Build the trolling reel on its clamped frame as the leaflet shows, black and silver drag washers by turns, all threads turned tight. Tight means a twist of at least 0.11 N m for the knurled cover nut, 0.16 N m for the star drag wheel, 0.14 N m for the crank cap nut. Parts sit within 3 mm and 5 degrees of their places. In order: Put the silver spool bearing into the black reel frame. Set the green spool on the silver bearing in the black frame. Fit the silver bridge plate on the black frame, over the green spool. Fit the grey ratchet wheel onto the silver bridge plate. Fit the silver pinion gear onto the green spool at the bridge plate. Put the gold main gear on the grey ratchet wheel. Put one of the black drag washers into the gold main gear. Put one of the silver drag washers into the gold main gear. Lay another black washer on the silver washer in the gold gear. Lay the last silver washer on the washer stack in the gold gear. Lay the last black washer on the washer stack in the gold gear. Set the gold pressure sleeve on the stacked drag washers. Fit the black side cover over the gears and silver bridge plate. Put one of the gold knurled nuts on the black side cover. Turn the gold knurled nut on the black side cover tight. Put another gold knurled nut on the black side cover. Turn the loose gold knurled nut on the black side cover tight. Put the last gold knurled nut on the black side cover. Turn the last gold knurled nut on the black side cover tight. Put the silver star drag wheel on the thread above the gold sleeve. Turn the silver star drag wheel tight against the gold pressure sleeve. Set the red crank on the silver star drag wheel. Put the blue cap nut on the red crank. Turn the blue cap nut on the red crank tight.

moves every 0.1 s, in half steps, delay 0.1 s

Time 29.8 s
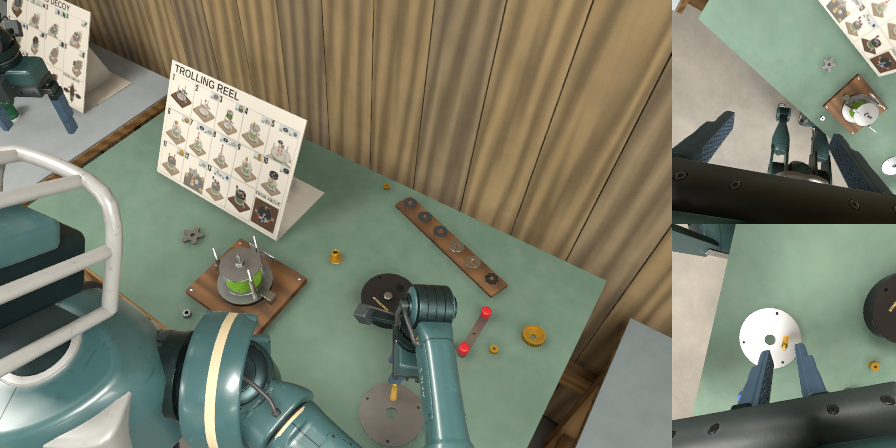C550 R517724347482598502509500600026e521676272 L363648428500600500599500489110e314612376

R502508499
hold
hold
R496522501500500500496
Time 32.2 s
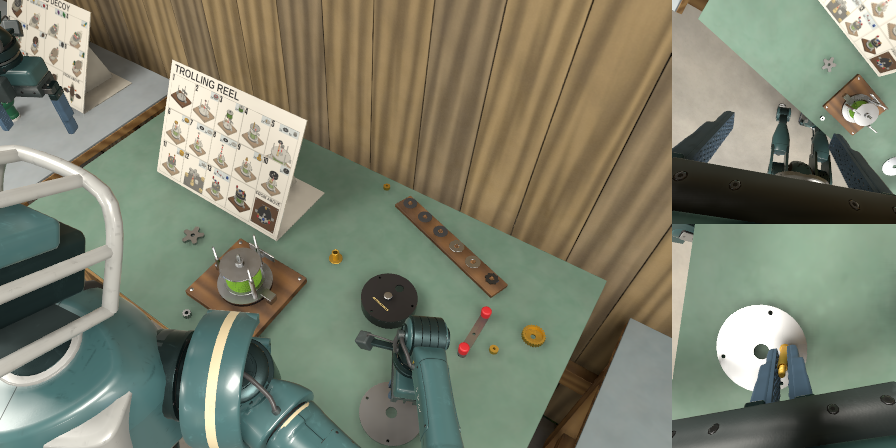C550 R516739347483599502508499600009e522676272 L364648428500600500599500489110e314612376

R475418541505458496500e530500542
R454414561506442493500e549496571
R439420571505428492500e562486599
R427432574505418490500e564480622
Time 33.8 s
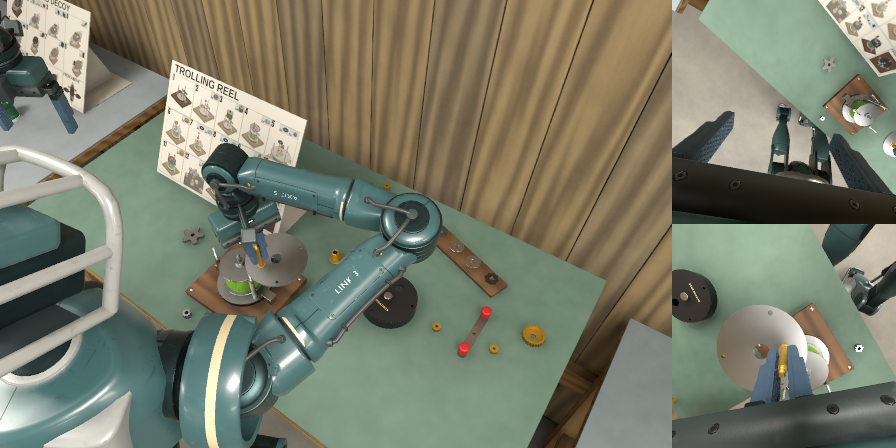C550 R450699397511599492424503435009e514650376 L363648428500600500599500489110e314612376

R414520544493446498500
R441532530494462500500
R470536517496478501500
R490528508498488501500
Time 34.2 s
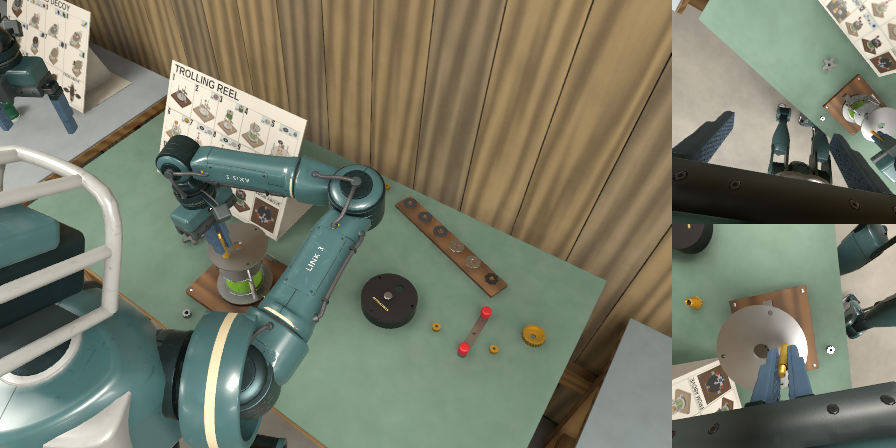C550 R436705404515598491447500415009e500653387 L363648428500600500599500489110e314612376

R499512503
hold
hold
R500500500
R500504500
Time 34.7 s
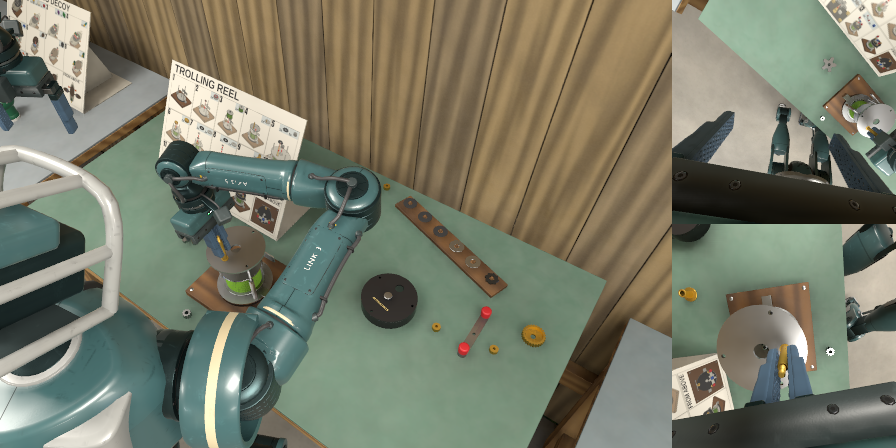C550 R436707404515598491449500414009e499654388 L363648428500600500599500489110e314612376

R498508501502502499500
R498510501
R500510500
R500510500
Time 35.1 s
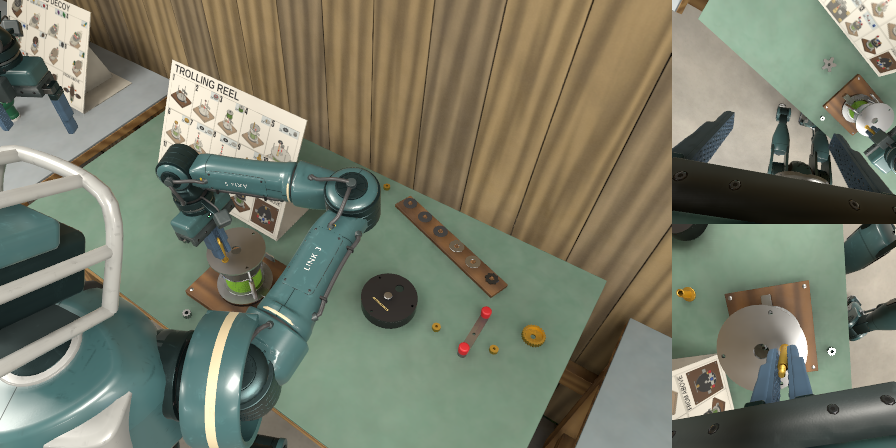C550 R436709404515598491448500415009e499655388 L363648428500600500599500489110e314612376

R500508500
R500504500
hold
hold
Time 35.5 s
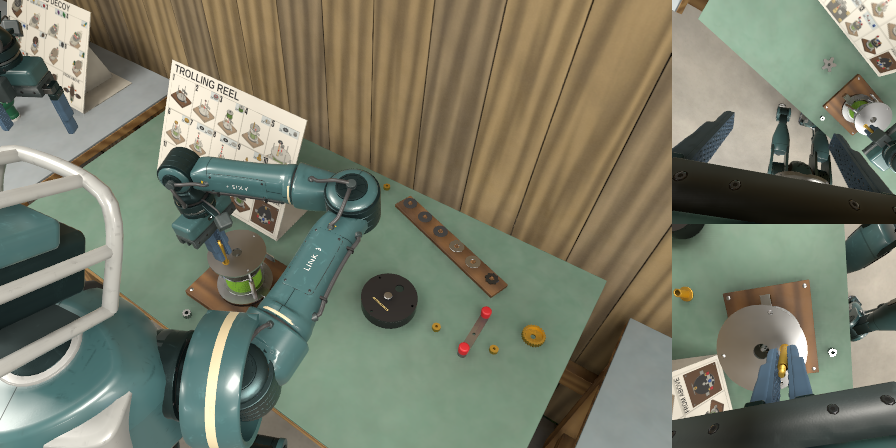C550 R436710404515598491448500415009e499656388 L363648428500600500599500489110e314612376

R500520500
R500540500e501514502
R500544500e501514502
R500530500
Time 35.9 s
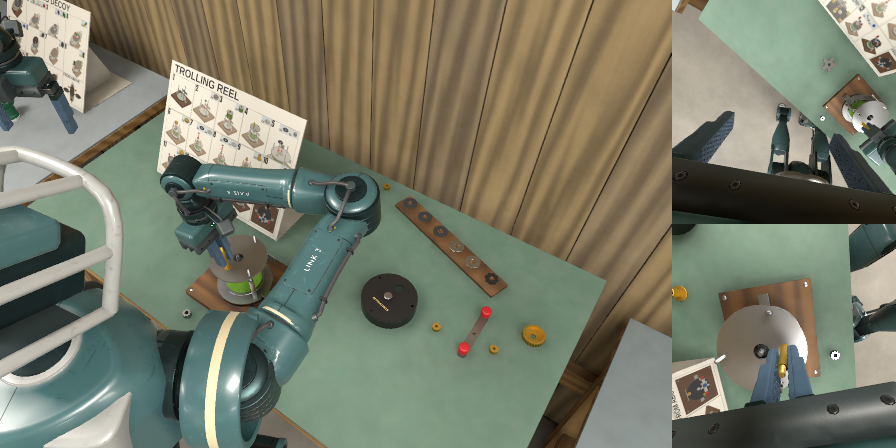C550 R436717404515598491448500415009e499658388 L363648428500600500599500489110e314613376

R500516500
hold
hold
R500502500500500500531
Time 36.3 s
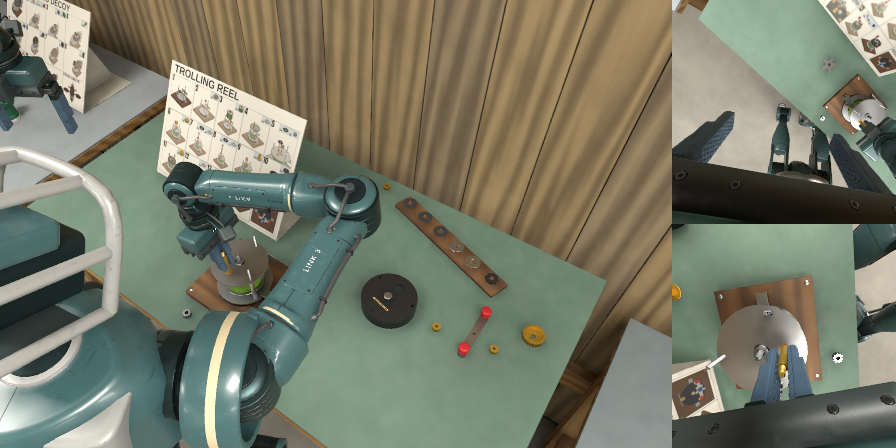C550 R436718404515598491448500415009e499659388 L363648428500600500599500489110e314612376

hold
hold
hold
hold
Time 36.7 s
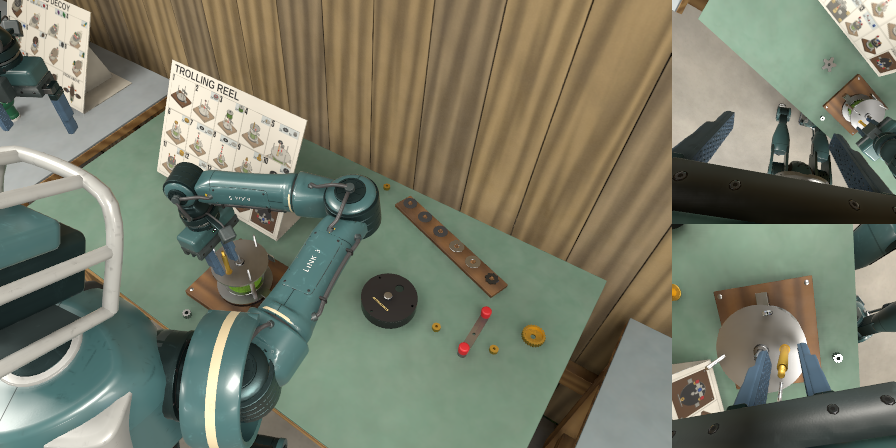C550 R436719404515598491448500415039e499659389 L363648428500600500599500489110e314613376

R503500503500500500500
R504486505
R504458505
R503436503502502499500
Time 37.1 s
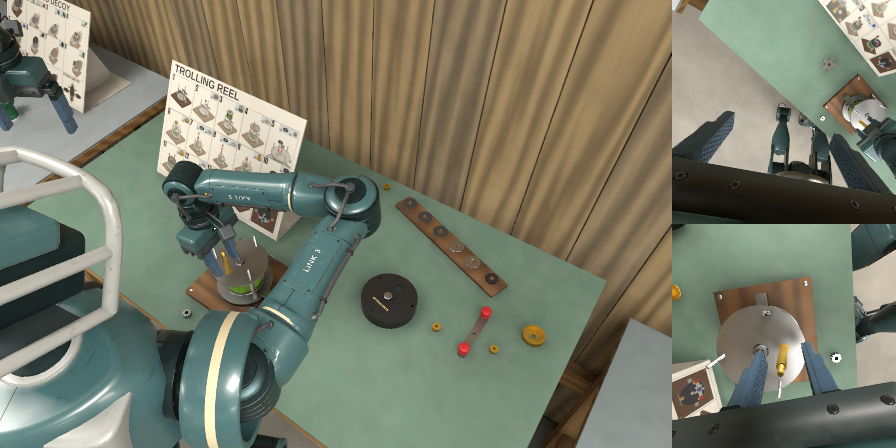C550 R436715404515598491448500415040e499658388 L363648428500600500599500489110e314613376

R504428501502506499500
R525436499504518499500
R558456502508534499500
R593476504515552499500
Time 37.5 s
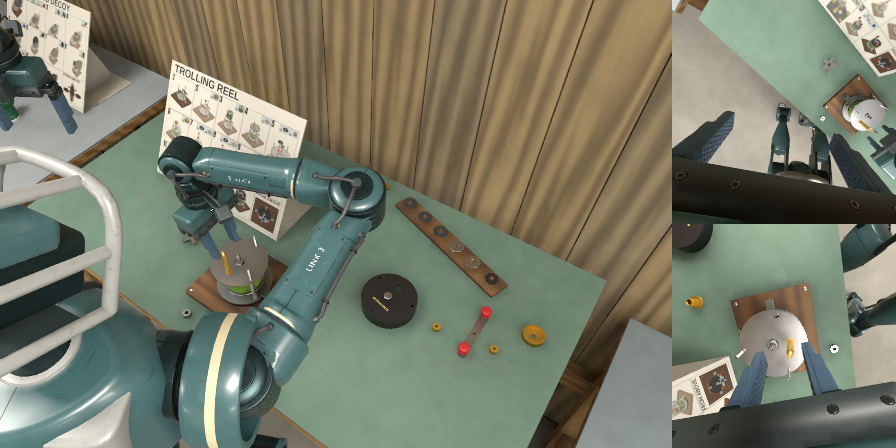C550 R442702404514599492437503422040e504652384 L363648428500600500599500489110e314613376

R618496504519572499500e594498419
R629508504520586501500
R627514505520592501500
R619518505520594503500
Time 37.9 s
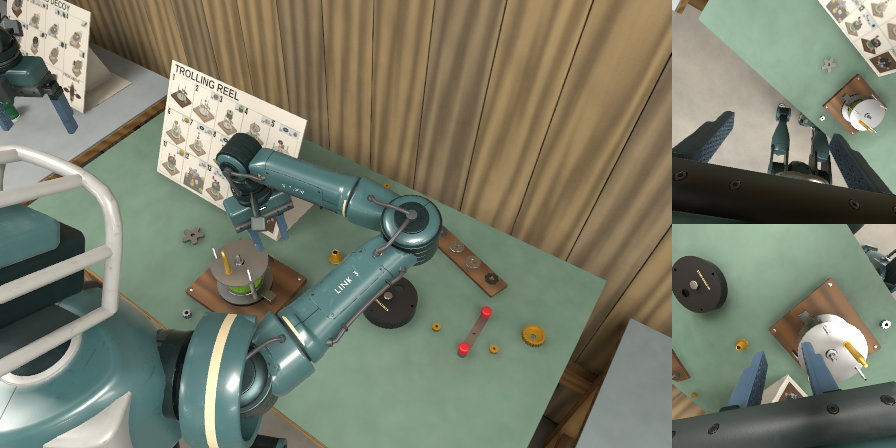C550 R467703406510599499405510471040e524654366 L364648428500600500599500489110e314612376

R615520505521596505500
R608520503519596506500
R606520504518598508500
R601520503517596511500
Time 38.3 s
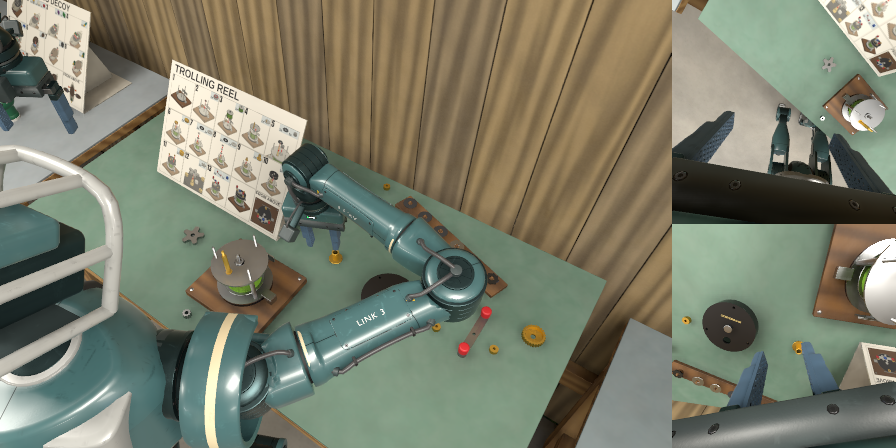C550 R491707407507600507409504542040e535660346 L363648428500600500599500489110e314612376

R599520504517596513500
R598522505516594513500
R598522505514596516500
R598522505515594518500
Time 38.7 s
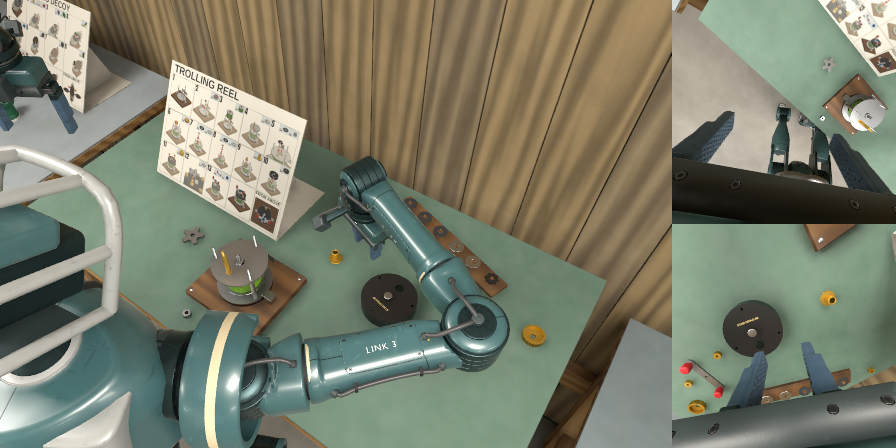C550 R512712408503599514458489590040e539665332 L363648428500600500599500489110e314612376

R599522504514594520500
R601524503513596523500
R602526505513596523500
R606528506511594524500
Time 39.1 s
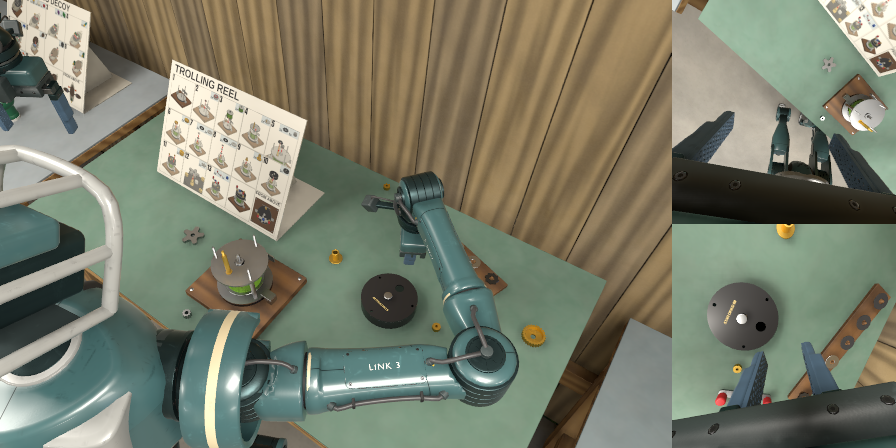C550 R533717409500598522528479594040e539667323 L363648428500600500599500489110e314612376

R612532504510594526500
R614536503510590528500
R620542503508590529500
R615548505506580528500
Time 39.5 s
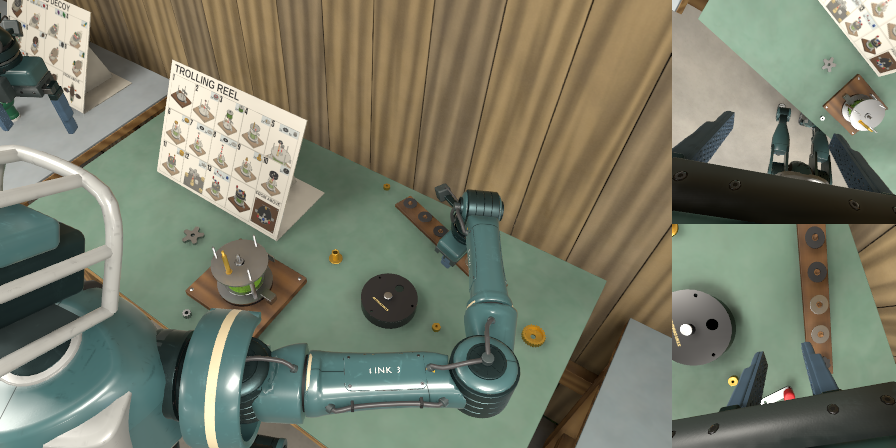C550 R557724410496596529584487553040e539668322 L363648428500600500599500489110e314612376

R600554506504566524500e499500539 Le500502500
R572552504504548518500
R542542504503530509500
R515534501502514506500
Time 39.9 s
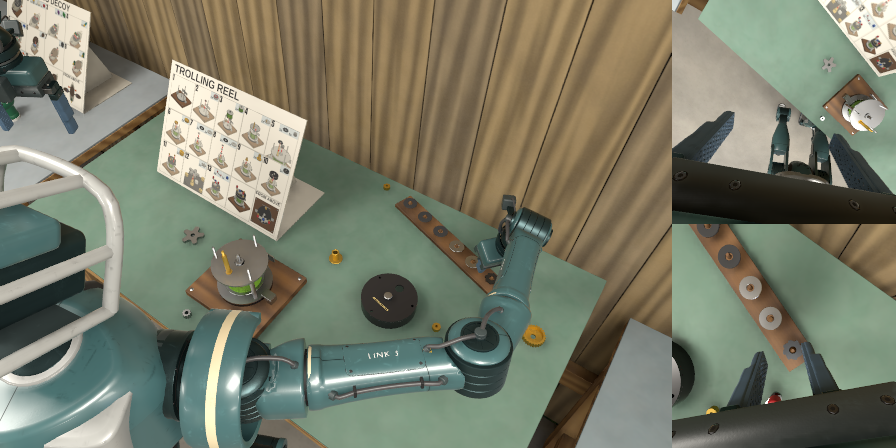C550 R574735411494594533598500518040e539669330 L363648428500600500599500489110e314613376

R505516502
hold
R498498501499500498500
R498500501
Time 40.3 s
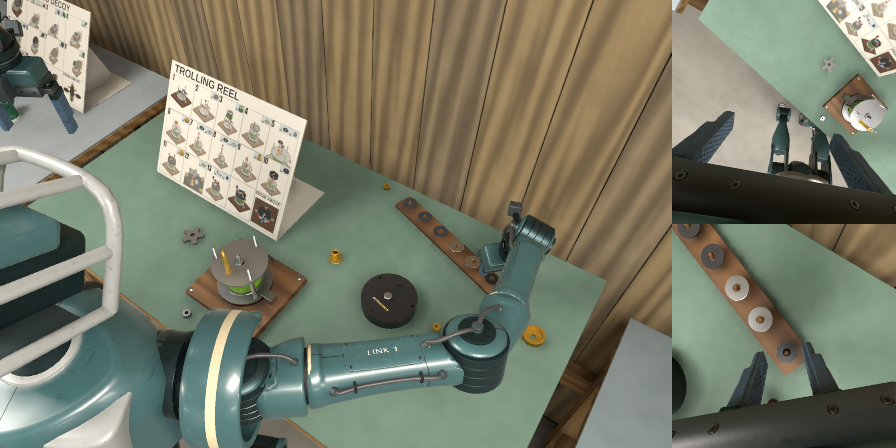C550 R574737411495594534599500515040e539669330 L363648428500600500599500489110e314612376

R500500500
R501510502
R503526501
R503538501
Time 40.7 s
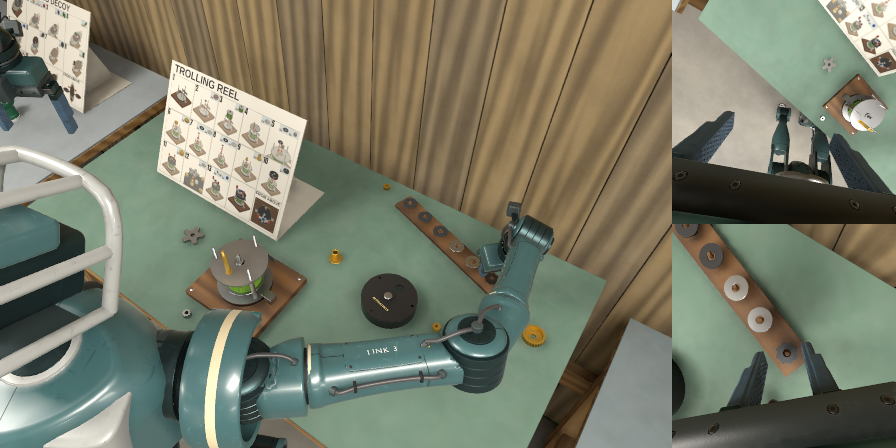C550 R574739411495594534599500515040e539669331 L363648428500600500599500489110e314612376

R501536502
R498524501
R498510501
R500502500
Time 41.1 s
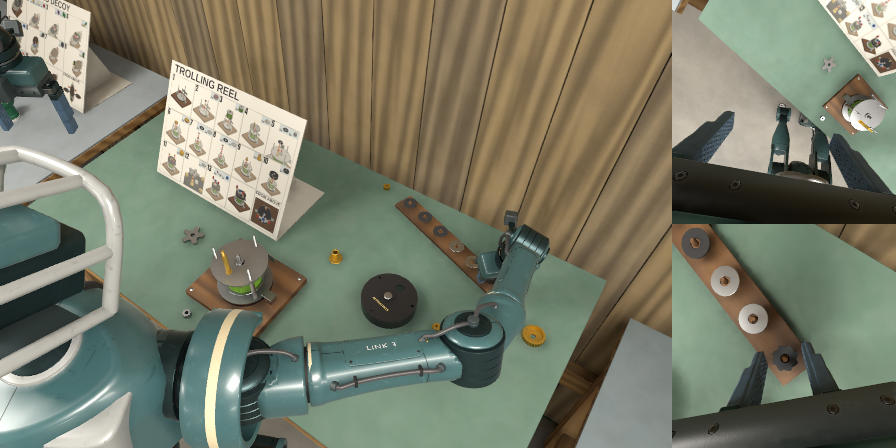C550 R574744411495594534599500515040e538671333 L363648428500600500599500489110e314612376

hold
hold
R500500500500500500481
hold
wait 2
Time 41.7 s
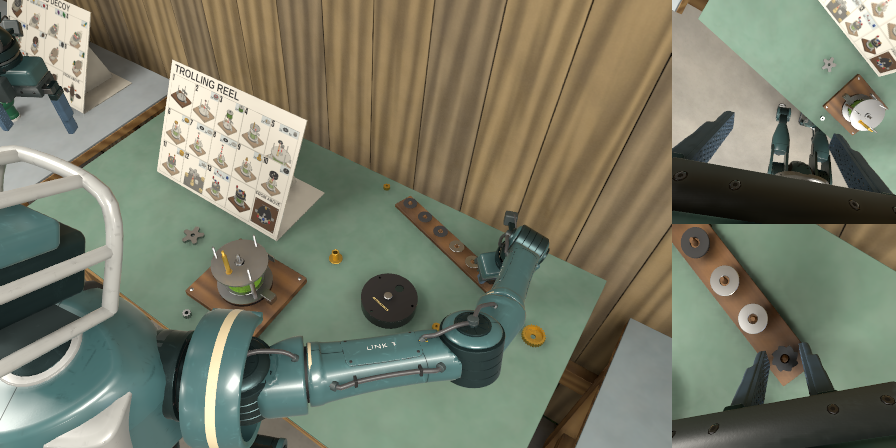C550 R575745411495594534599500515028e538671333 L363648428500600500599500489110e314612376

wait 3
R500500500500500500490
R500488500
R497468499
R476450498500502500500
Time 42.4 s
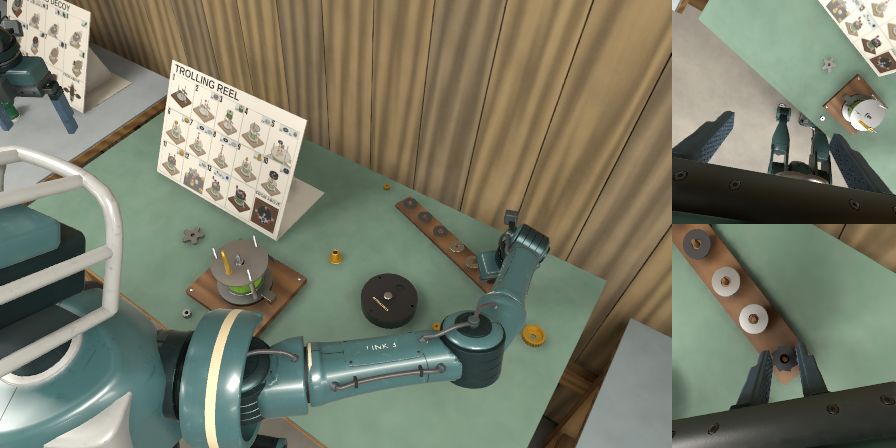C550 R574742411495594534599500515028e539670332 L364648428500600500599500489110e314612376

R444442499500506500500
R416440497500508500500
R394444496498510501500
R383452496498512501500
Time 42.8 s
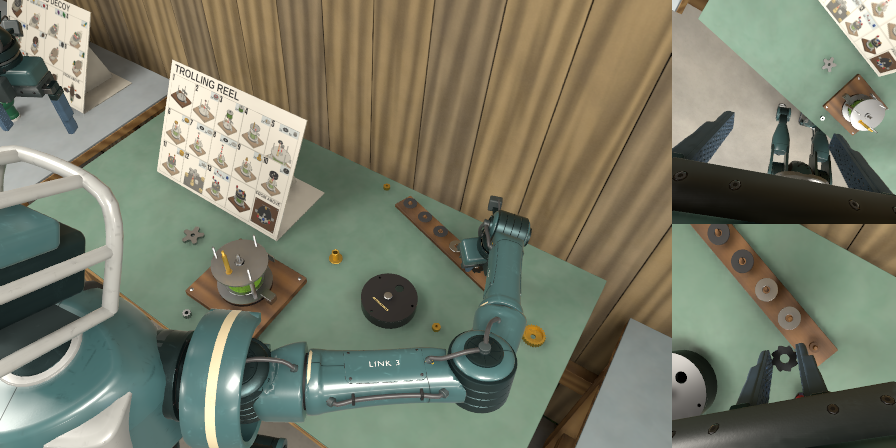C550 R558730410497594534599499510028e539668321 L363648428500600500599500489110e314612376

R380458497499514503500
R380462497499516503500
R379464495498516501500
R377464496498516501500
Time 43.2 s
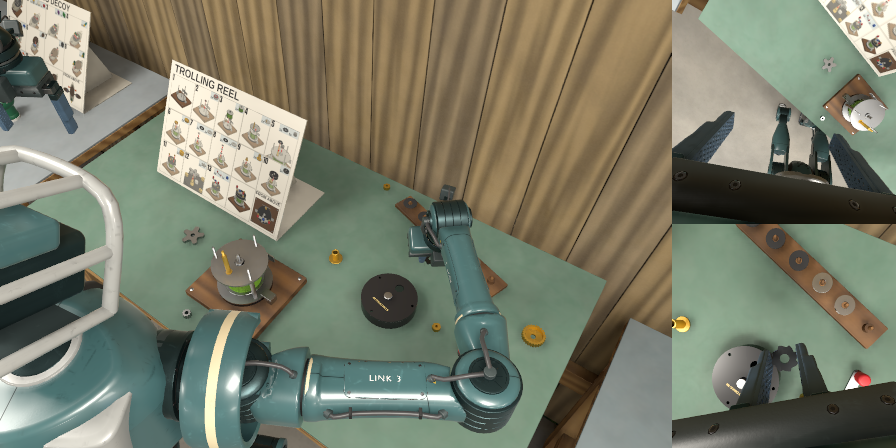C550 R533721409501594533600499499028e539668317 L363648428500600500599500489110e314612376

R377466496499518503500
R375466497501518502500
R377468496500518500500
R376468498500518500500e496478572 Le501500502
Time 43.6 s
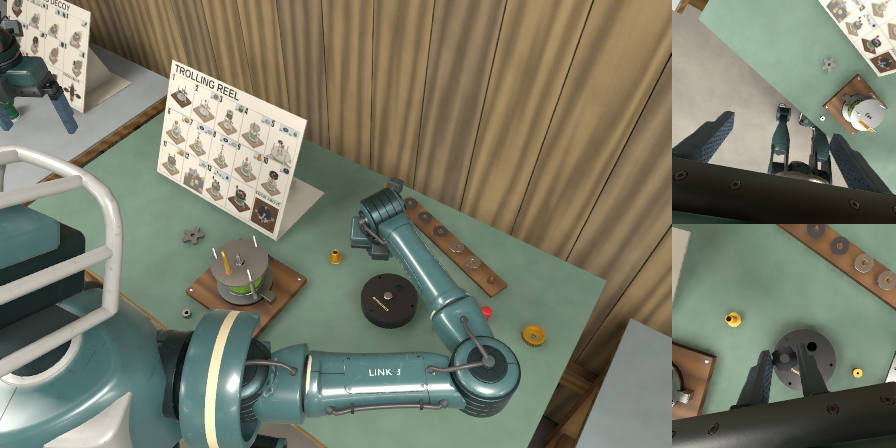C550 R507714408505594533599500486028e539667324 L363648428500600500599500489110e314612376

R376470498498520501500
R377470496498520501500
R377472496501518502500
R375472497503516501500e455460616
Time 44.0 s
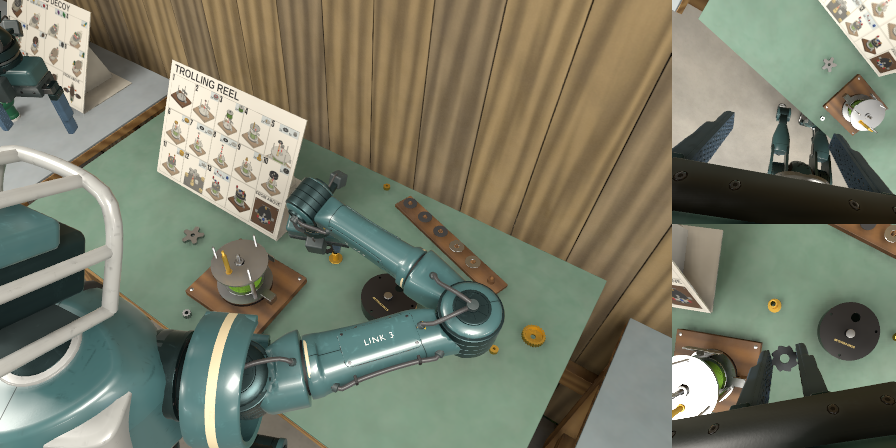C550 R481707407510594532596499473028e535660345 L363648428500600500599500489110e314613376

R375474497501516502500e441454619
R375476497500516500500e425454621
R373478497500514500500e411458618
R382486496501512502500e405466601
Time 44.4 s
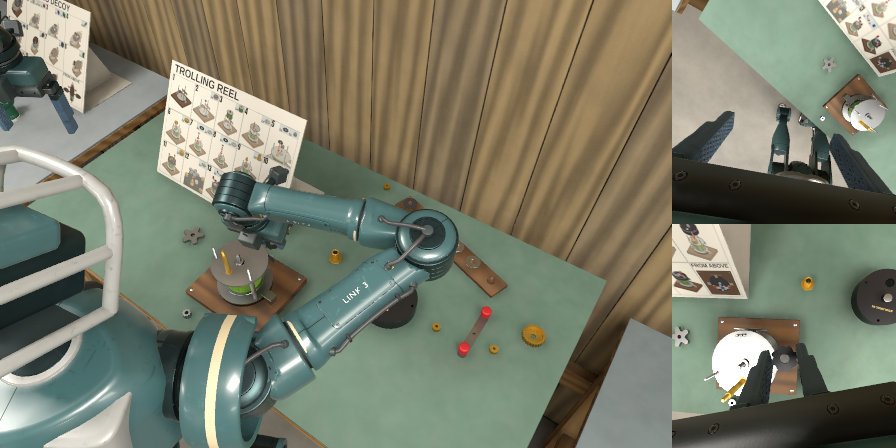C550 R455702406514594531593499462028e519651370 L363648428500600500599500489110e314613376

R394496496501510502500e409476582
R420508497501506502500e428490558
R453520500501504502500e455500534
R477520500e476506517
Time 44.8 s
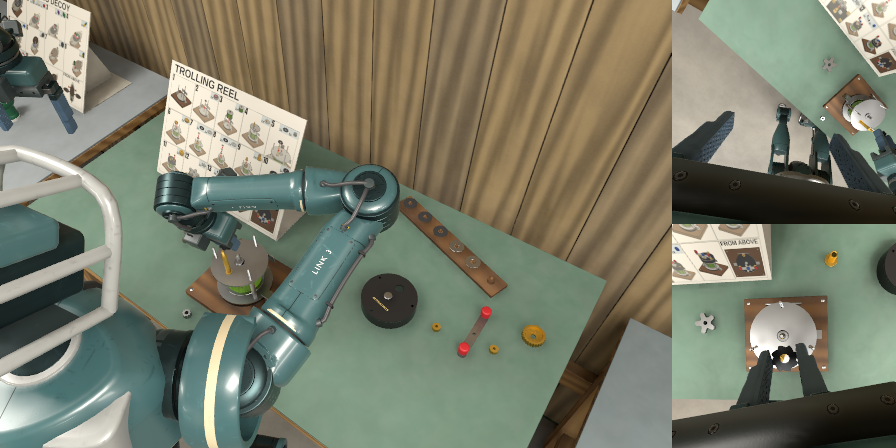C550 R437703405515594531590500457028e504648383 L363648428500600500599500489110e314612376

hold
R498502501
hold
R502502499
R502508499
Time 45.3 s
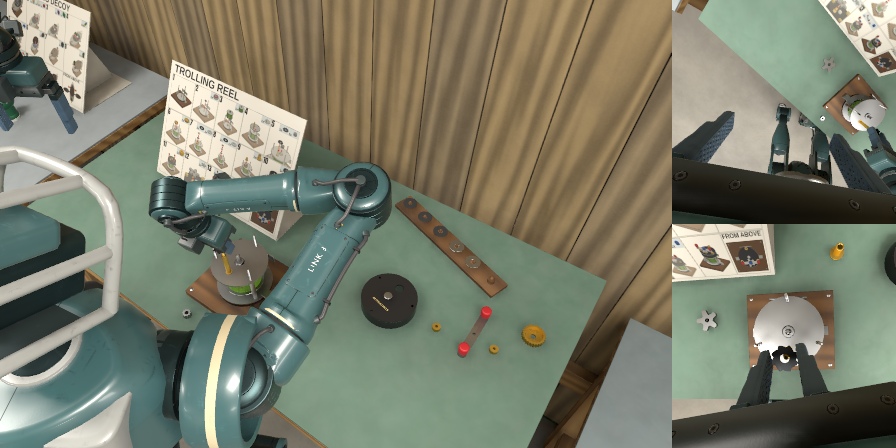C550 R436705406514594531590500457028e503648384 L363648428500600500599500489110e314613376

R499522498
R499534498
R499540498
R500546500
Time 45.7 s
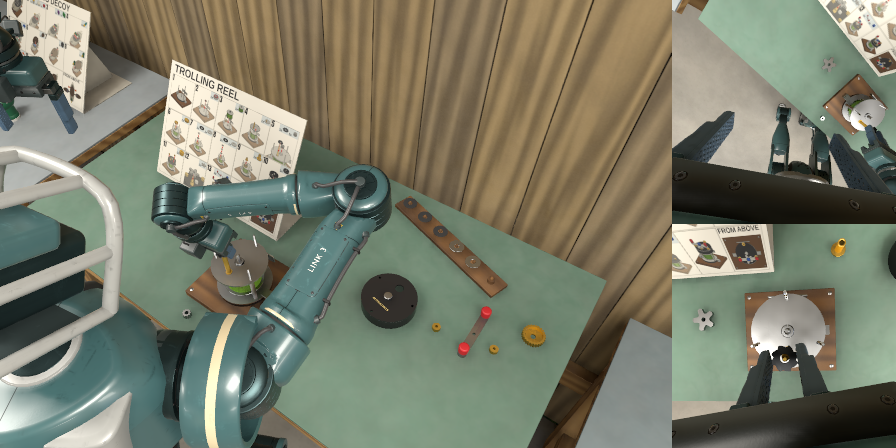C550 R436710405514594531590500457028e503652385 L363648428500600500599500489110e314613376

R500556500
R500556500
R499546498
R500528500
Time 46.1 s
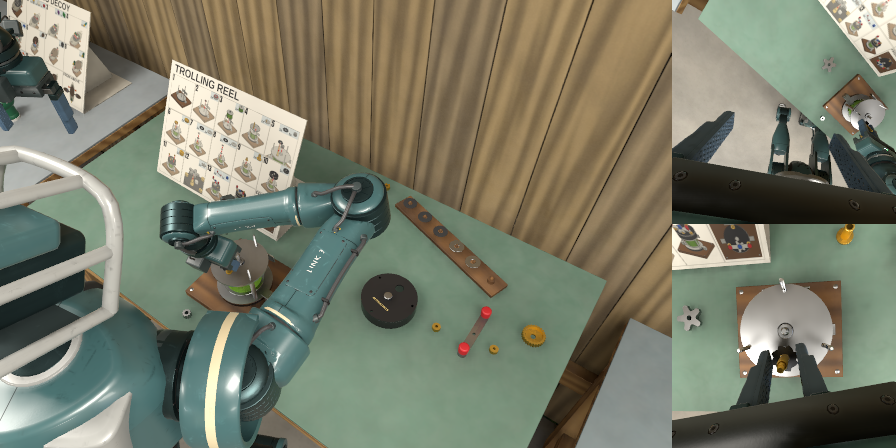C550 R436721405514594531590500457028e502658387 L363648428500600500599500489110e314613376

R500512500
R500502500
hold
hold
R500500500500500500510
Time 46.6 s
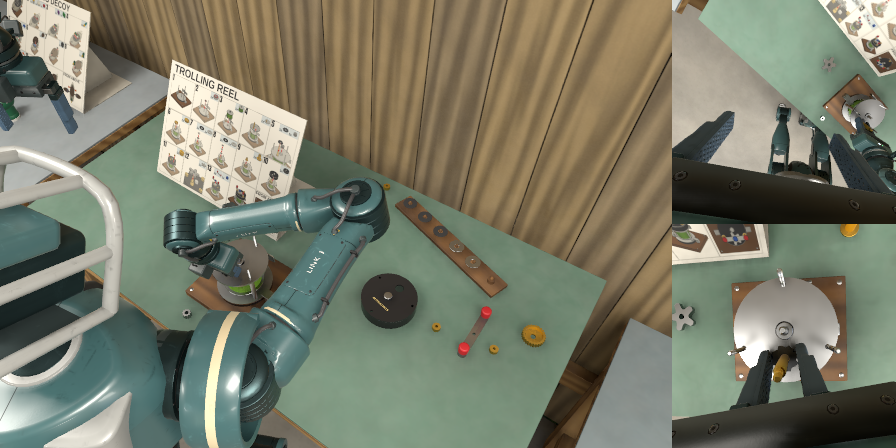C550 R436723405514594531590500457028e502659387 L363648428500600500599500489110e314613376

R500500500500500500509
hold
hold
R500486500
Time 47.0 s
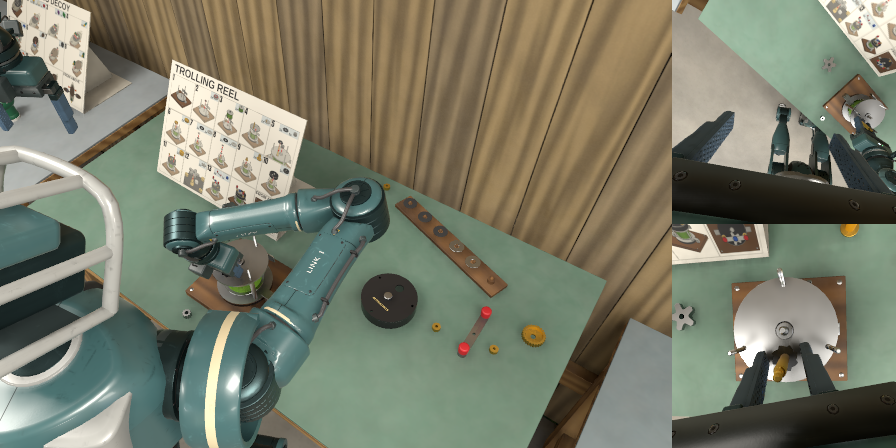C550 R436723405514594531590500457037e502659387 L363648428500600500599500489110e314613376

R500462500
R500438500e501458491
R500420500
R497420497500502500500
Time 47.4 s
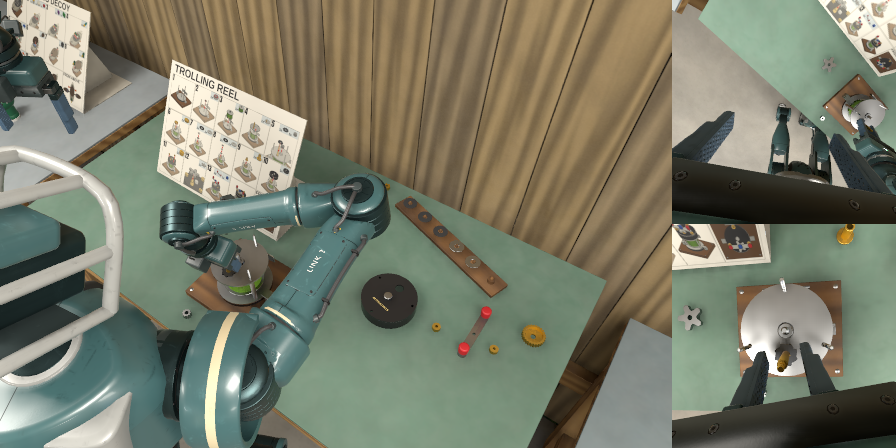C550 R436714405514594531590500457037e502652385 L363648428500600500599500489110e314613376

R490438491
R474472482500504500500
R453504470500508500500
R435538466499512498500
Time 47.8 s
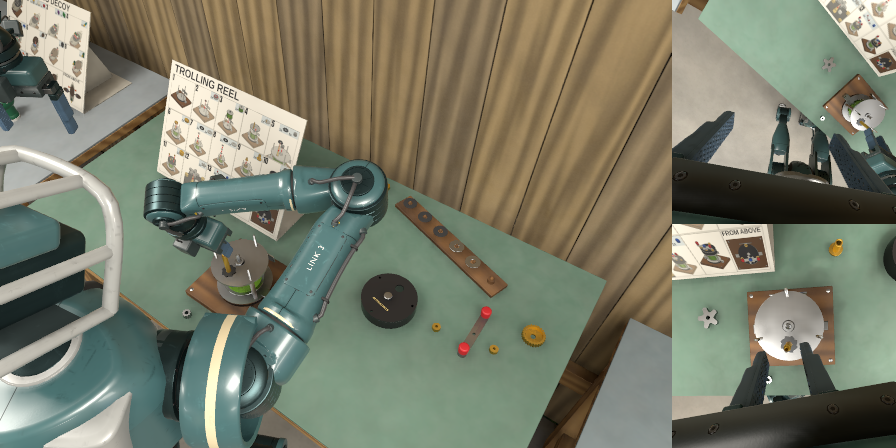C550 R432704402515594531589501455037e497647387 L364648428500600500599500489110e314613376

R424570468499514498500
R425592476500516500500
R434602484501516502500
R449602489501512502500
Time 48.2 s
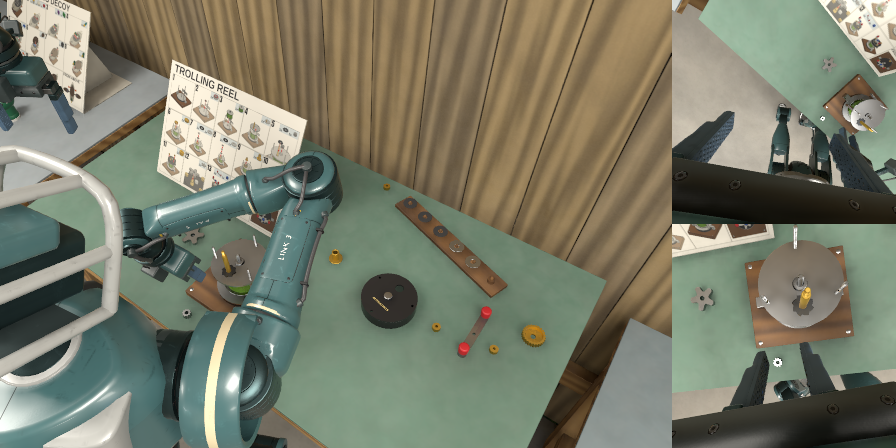C550 R417719396519594529584500445037e477656396 L363648428500600500599500489110e314613376

R465596491501506502500e448550515
R479580495500504500500e469542509
R491556499e480532503
R496534499
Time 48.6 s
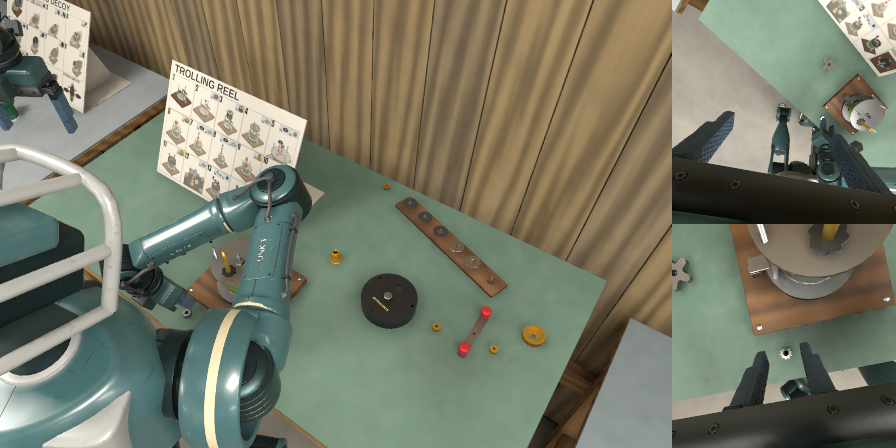C550 R411738395521594528581500441037e468665398 L363648428500600500599500489110e314613376

hold
hold
hold
hold
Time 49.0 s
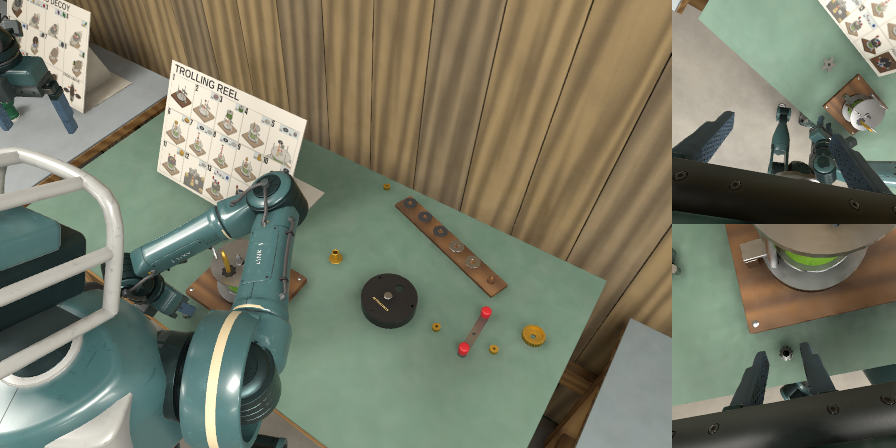C550 R410741395520594528581500441037e468666398 L363648428500600500599500489110e314613376

R501518502500500500491
R503534501
R502538499
R500530500
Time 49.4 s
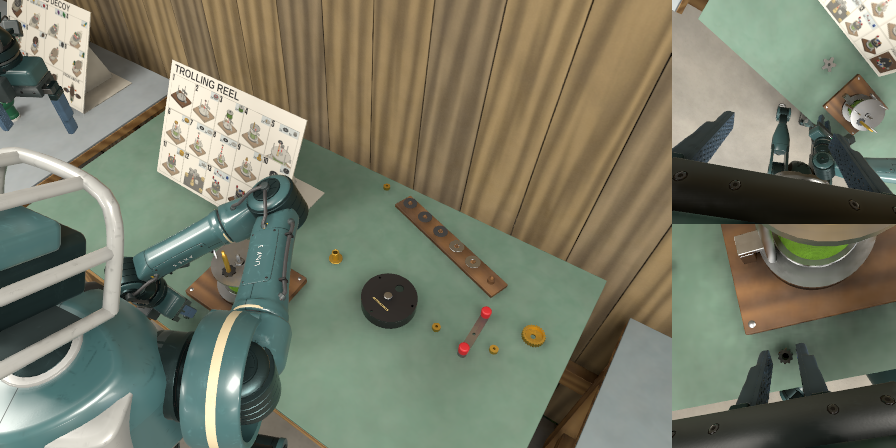C550 R411746395521594528581500441028e467669398 L363648428500600500599500489110e314613376

R500518500
hold
hold
hold
R500500500500500500482
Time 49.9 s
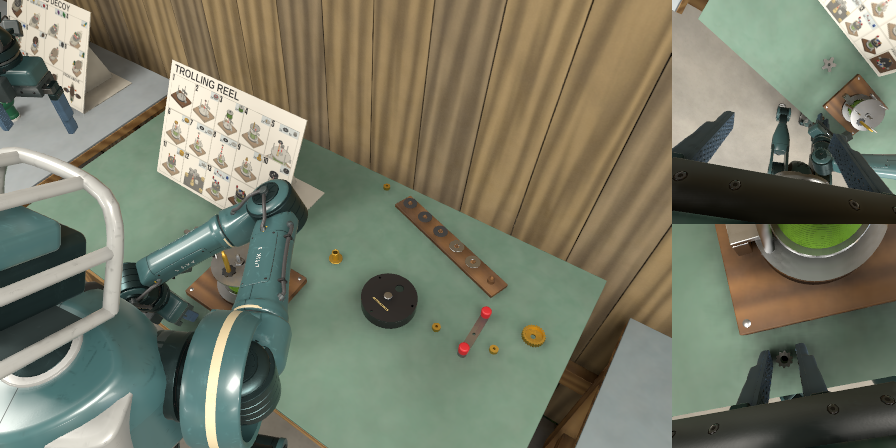C550 R411748395520594528581500441028e467671398 L363648428500600500599500489110e314613376

hold
hold
hold
hold
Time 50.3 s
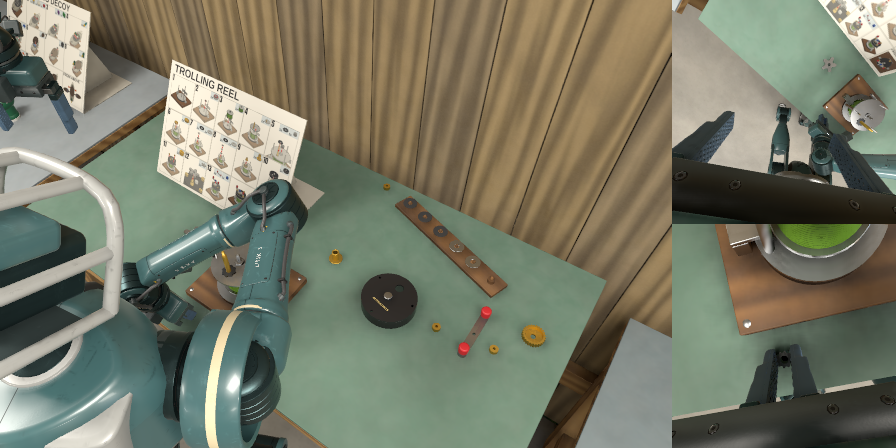C550 R411748395520594528581500441015e467671398 L363648428500600500599500489110e314613376

hold
R500500500500500500490
hold
R500486500
R501464502
R504434505
R510408511
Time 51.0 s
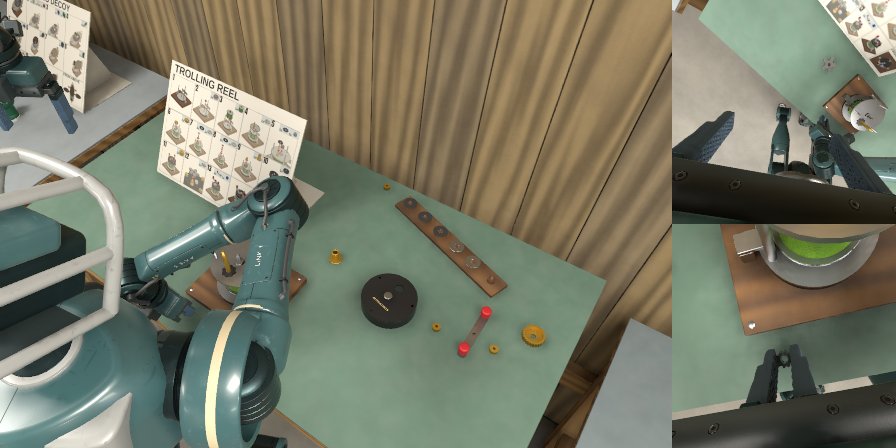C550 R411741395520594528581500441015e468667398 L363648428500600500599500489110e314613376

R521390518
R532386524e550430484
R543392531e562432477
R554396538
